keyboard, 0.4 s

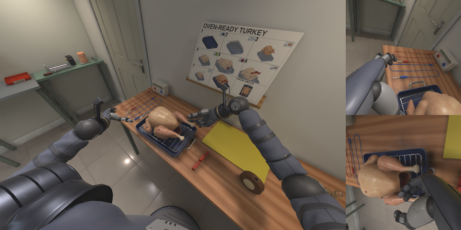R 88 429 400, -97 24 3, 23 89 40, 26, tips 15 27 124, 23 67 125, 7 67 125, -10 40 66, -21 39 60. L -259 442 432, 59 57 57, 76 -14 -63, 96, tips 16 37 106, 21 -130 107, 4 -130 108, -12 -131 104, -30 -123 86. Base. Camera 1534, 0 72 70, 100 0 0

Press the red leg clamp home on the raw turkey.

R> d24 f9 s15 i11 q11 l2
